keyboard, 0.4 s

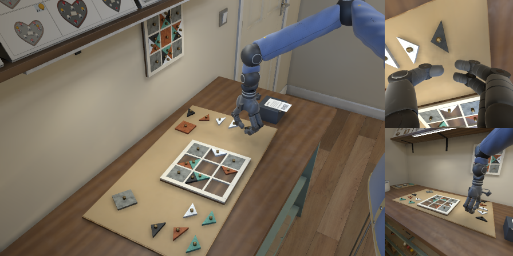R 234 950 1306, 0 100 -1, 66 -1 -76, 20, tips 0 -22 158, 15 21 160, -15 20 160. Base. Camera 1004, 0 58 81, 100 1 0

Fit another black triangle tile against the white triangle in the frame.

> d17 f9 w44 e1
